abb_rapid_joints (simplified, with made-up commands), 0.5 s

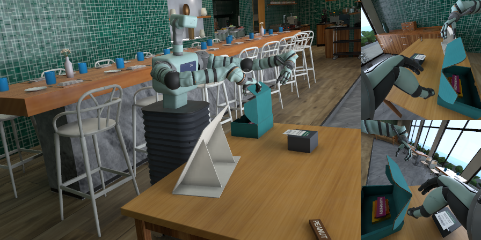R joints 74 64 -59 87 135 -55 4, 565 -138 265, -17 45 -88, 73 66 20, 50, tips 13 8 104, 18 70 105, 4 70 105. L joints 74 37 -24 38 137 -111 10, 615 186 259, -43 -45 -78, -66 74 -7, 51, tips 13 -7 104, 18 -70 105, 4 -70 105. Torso joints 252. Base. Camera 1262 -1847 642, -54 80 -26, 84 54 -10
T_ROB_R: MoveAbsJ [74.0,63.7,-59.2,86.9,135.4,-54.9,4.4], v10, fine, tool0;
T_ROB_R: g_MoveTo 49.5;
T_ROB_R: Set_thumb [13.1,8.2,104.5];
T_ROB_R: Set_index [17.8,70.4,105.2];
T_ROB_R: Set_middle [3.6,70.3,105.4];
T_ROB_L: MoveAbsJ [74.4,37.4,-23.7,38.3,137.1,-110.6,9.7], v10, fine, tool0;
T_ROB_L: g_MoveTo 50.5;
T_ROB_L: Set_thumb [13.1,-7.2,104.4];
T_ROB_L: Set_index [17.8,-70.3,105.2];
T_ROB_L: Set_middle [3.7,-70.4,105.0];
Set_torso [251.5];
Set_base [0.0,0.0,0.0];

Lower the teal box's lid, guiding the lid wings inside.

T_ROB_R: MoveAbsJ [77.0,48.0,-52.3,53.7,152.5,-88.2,-2.4], v300, fine, tool0;
T_ROB_R: g_MoveTo 49.9;
T_ROB_R: Set_thumb [13.2,8.0,104.5];
T_ROB_R: Set_index [17.7,70.9,105.1];
T_ROB_R: Set_middle [3.6,70.4,105.4];
T_ROB_L: MoveAbsJ [74.0,37.8,-23.6,39.6,137.2,-110.5,10.4], v20, fine, tool0;
T_ROB_L: g_MoveTo 50.6;
T_ROB_L: Set_thumb [13.7,-6.9,104.4];
T_ROB_L: Set_index [17.7,-70.3,105.1];
T_ROB_L: Set_middle [3.7,-70.9,104.7];
